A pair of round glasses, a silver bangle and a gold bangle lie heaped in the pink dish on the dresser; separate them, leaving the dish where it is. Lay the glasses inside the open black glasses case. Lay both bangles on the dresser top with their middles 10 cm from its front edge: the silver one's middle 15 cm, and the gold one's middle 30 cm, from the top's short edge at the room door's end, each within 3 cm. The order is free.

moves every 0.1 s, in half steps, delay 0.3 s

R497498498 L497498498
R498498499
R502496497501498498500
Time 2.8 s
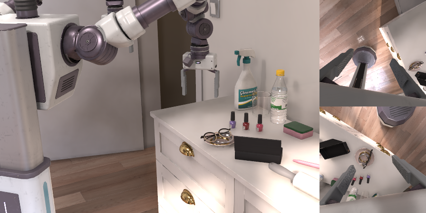C519 R528621624500600500406500534104e526518570 L452595699500600500594500466104e398518665

R509496493502494497500 L495500497
R517494487504490498500
R526494483504486498500
R533494480505482496500
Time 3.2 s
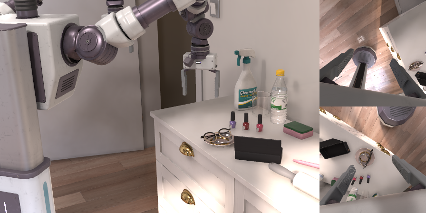C519 R529621623501600501405501532104e526518569 L452595699500600500594500466104e399518665

R535496476506478494500
R538498471506472494500
R542502469507468492500e509530452
R541506466507464492500e510540451
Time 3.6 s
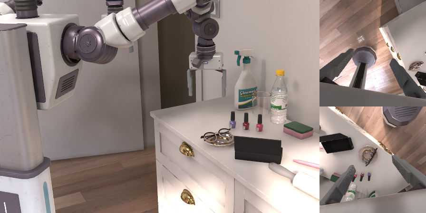C519 R536620620503600504402502520104e527520562 L452595699500600500594500466104e399518665

R536512466504462493500e511544453
R534518466504456493500e509546457
R528524468502452492500e510552459
R522532474502446492500e511560462
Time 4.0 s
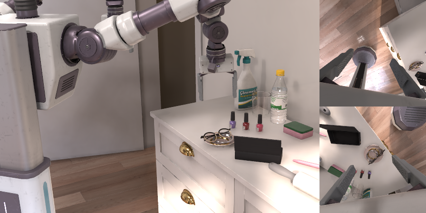C519 R545622613505599510400506495104e528527551 L452595699500600500594500466104e399518665

R516538477502442492500e511564474
R508542486501440494500e512570479
R501544494500436493500e513574489
R497546505501432491500e513572498
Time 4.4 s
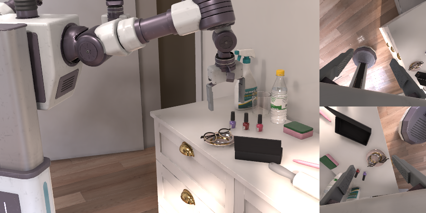C519 R550629608505599515411511455104e530539543 L452595699500600500594500466104e398518665

R493546512501430491500e512570507
R486544520500428493500e514572515
R484540528501428491500e514566527
R483536534501428491500
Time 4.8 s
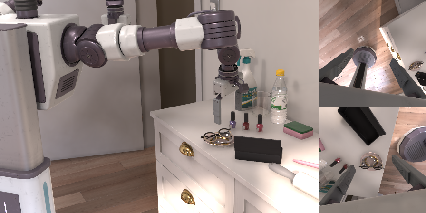C519 R550638609503599517438515423104e532552541 L452595699500600500594500466104e398518665

R481528536499430490500
R482522538500434488500e511548541
R484518539500436488500e509532540
R484512539500440488500
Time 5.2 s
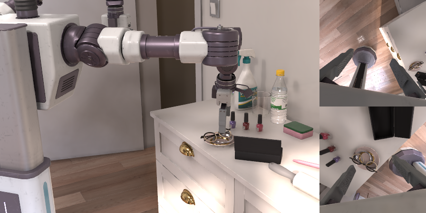C519 R547646617499599517491517402104e534564547 L452595699500600500594500466104e398518665

R486508536499446490500
R487506530499454490500
R492502525500462493500e504508533
R491500520500470493500e503506527
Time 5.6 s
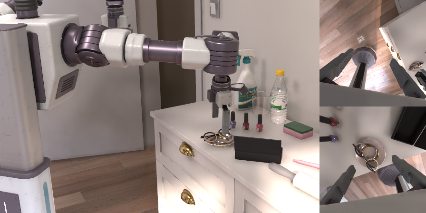C519 R545649624499599516528516405104e536570555 L452595699500600500594500466104e398518665

R494498515500478496500e502504520
R493500508499486497500
hold
hold
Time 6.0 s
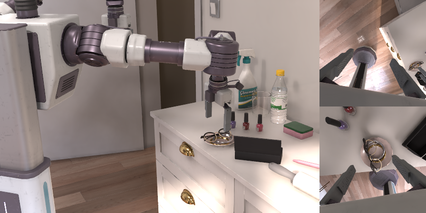C519 R543650628500599516550513414104e536571559 L452595699500600500594500466104e398518665

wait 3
R497496498
R495496497
hold
hold
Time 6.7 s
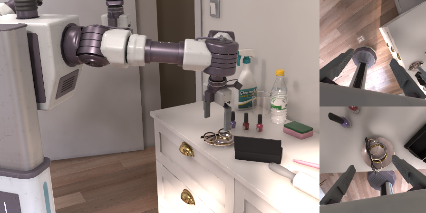C519 R543650629500599516552513416104e536571560 L452595699500600500594500466104e398518665

R497498498500500500460
R497506501495500497460
R496512502489500496460e502506536
R495518504486500496460e504498553
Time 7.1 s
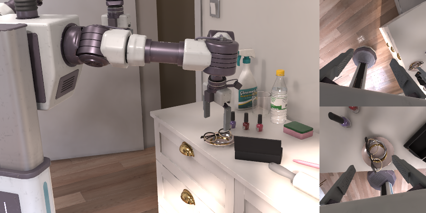C519 R543650629500599516552513416103e536571560 L452595699500600500594500466104e399518665

R497518505484500495460e503488558
R496520502481500496460e501488554
R497518501482500494468e500490556
R499518502482500494500e497492556
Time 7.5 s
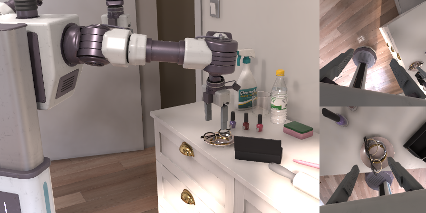C519 R543654630503600505552502415066e537571568 L452595699500600500594500466104e398518665

R499518502482500494500e495490560
R497520501481500496500e492498565
R497520501484500495500e492496558
R499530497490500497500e493502540
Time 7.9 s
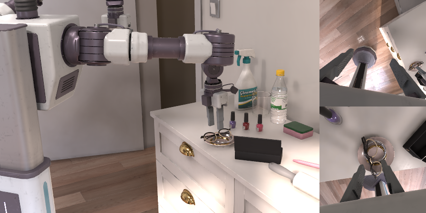C519 R543658630507599493552490415038e536568579 L452595699500600500594500466104e399519665

R502536497e495504527
R501532494e497504517
R499520495500500500495e497502512
R497508498e498500508
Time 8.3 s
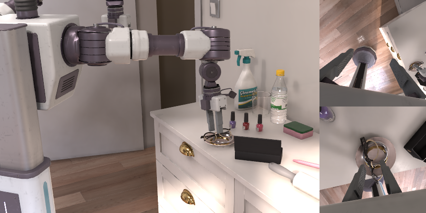C519 R543664630508599486552484416038e535568587 L452595699500600500594500466104e398518665

R496502500501500498486e499500506
R497500498e499498506
R499500497
hold
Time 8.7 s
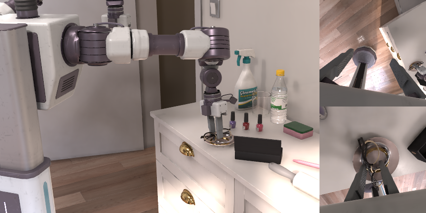C519 R543667630508599486552484416029e535568588 L452595699500600500594500466104e398518665

hold
R497500498500500500495
hold
hold
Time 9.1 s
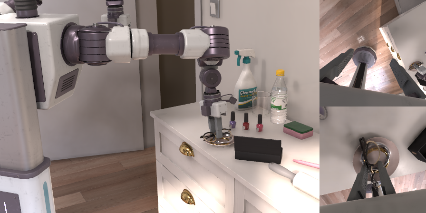C519 R544667630509599486552484416026e535568588 L452595699500600500594500466104e398518665

R497484498502500501500
R499466497505500503500e504474489
R508442491509500505500e508460467
R519430476510504506500e508458451 Le509508496
R532448456507526504500e505474447
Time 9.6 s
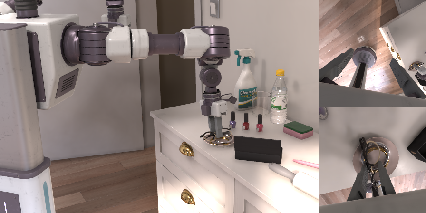C519 R544665630508599488552486416026e535565586 L452595699500600500594500466104e398518665

R543476442502550501500
R559496428497562501500
R569498418497564501500
R571498414498564499500
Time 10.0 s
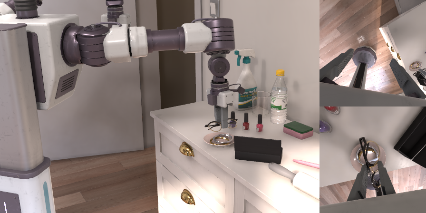C519 R551655620503600492531491405026e537560575 L451595699500600500594500466104e398518665

R568496415499562497500
R555498430498562499500
R539500449498556499500
R533508459498536499500
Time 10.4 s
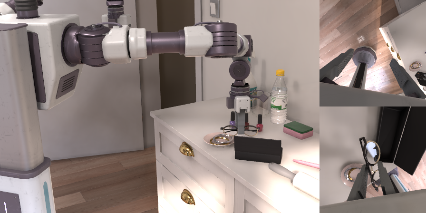C519 R567655604498600491487490401026e537561565 L452595699500600500594500466104e398518665

R531516463
R521518473
R509516484499500497500
hold
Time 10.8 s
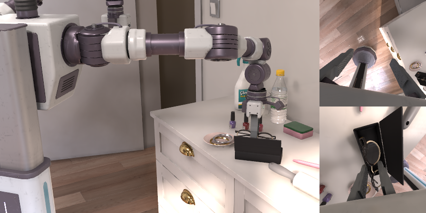C519 R573657596496599490466489407026e537563564 L452595699500600500594500466104e398518665

R497502498
hold
hold
hold
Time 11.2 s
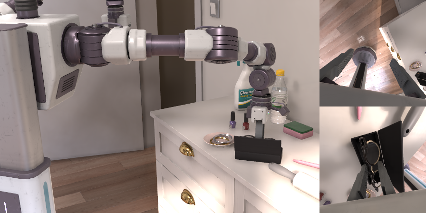C519 R575660594497599490466490407026e537564564 L452595699500600500594500466104e398518665

R496506500500496500500
R495518501500494500500
R496528500
R497532498
R496532495
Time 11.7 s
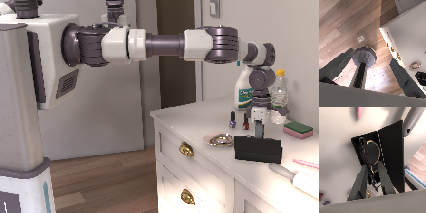C519 R575661595497599490467489406026e537564565 L452595699500600500594500466104e398518665

R496528495
R496522495
R497514498
hold
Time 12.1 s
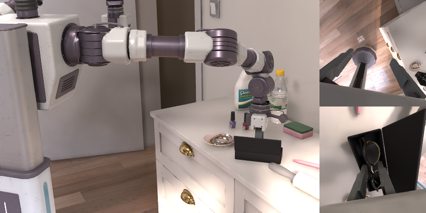C519 R574668594497599490468489406026e537567567 L452595699500600500594500466104e398518665

hold
R498500499502500501500
hold
hold
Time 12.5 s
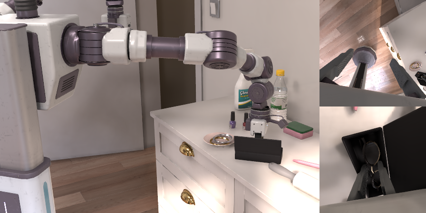C519 R574671594497599490468489406026e537568567 L451595699500600500594500466104e398518665

hold
R497498498500500500510
R497496498500500500505
R497482498
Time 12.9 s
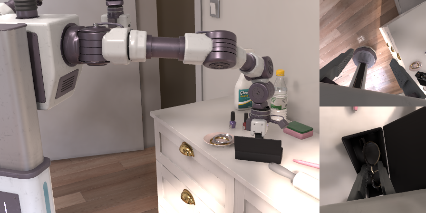C519 R574671594496599490468489406026e537568568 L452595699500600500594500466104e399518665

R496466502
R490438513
R479422527500500500491
R460438553504500498500e503474502
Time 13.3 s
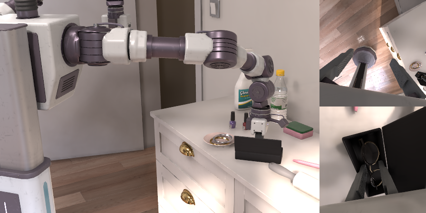C519 R574668594496599490468489406031e537567566 L452595699500600500594500466104e398518665

R442464579506498497500e500480516
R430486591508500498500
R429496593508500498500
R431500587508500498500
